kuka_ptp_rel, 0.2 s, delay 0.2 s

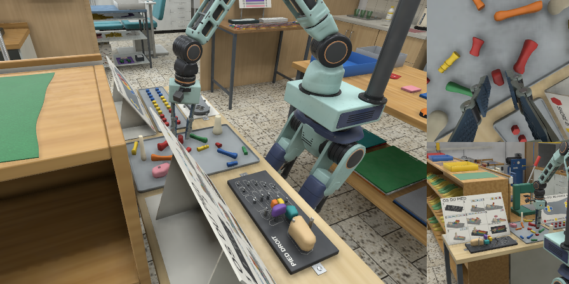R joints 24 38 22 104 -25 36 -61, 543 -66 906, 10 -3 -99, 96 -27 10, 30. Torso joints 391. Base. Camera 764 697 1389, -34 -76 -55, -92 39 3

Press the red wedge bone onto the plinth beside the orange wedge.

GRIP(10.0)
